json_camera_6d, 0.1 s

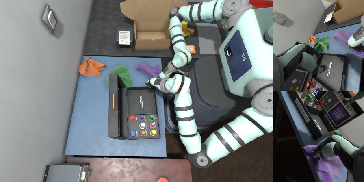R 163 -63 939, -1 38 92, -91 37 -17, 0, tips 11 30 106, 18 41 105, 3 41 106. L 92 -16 765, -2 39 92, 82 53 -21, 30, tips 13 -18 104, 17 -60 105, 4 -60 106. Base. Camera 870, 2 -39 -92
{"right": {"position": [0.163, -0.063, 0.939], "rotation": [0.412, 0.844, -0.345, -0.911, 0.375, -0.171], "gripper": 0.000, "thumb": [0.011, 0.030, 0.106], "index": [0.018, 0.041, 0.105], "middle": [0.003, 0.041, 0.106]}, "left": {"position": [0.092, -0.016, 0.765], "rotation": [0.569, -0.754, 0.330, 0.822, 0.531, -0.206], "gripper": 0.030, "thumb": [0.013, -0.018, 0.104], "index": [0.017, -0.060, 0.105], "middle": [0.004, -0.060, 0.106]}, "base": [0.000, 0.000, 0.000]}

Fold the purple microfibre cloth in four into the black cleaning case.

{"right": {"position": [0.157, -0.064, 0.941], "rotation": [0.360, 0.863, -0.355, -0.933, 0.326, -0.154], "gripper": 0.000, "thumb": [0.016, 0.066, 0.090], "index": [0.016, 0.022, 0.096], "middle": [0.005, 0.029, 0.099]}, "left": {"position": [0.092, -0.016, 0.765], "rotation": [0.569, -0.754, 0.329, 0.822, 0.531, -0.206], "gripper": 0.029, "thumb": [0.013, -0.018, 0.104], "index": [0.017, -0.060, 0.105], "middle": [0.004, -0.060, 0.105]}, "base": [0.000, 0.000, 0.000]}
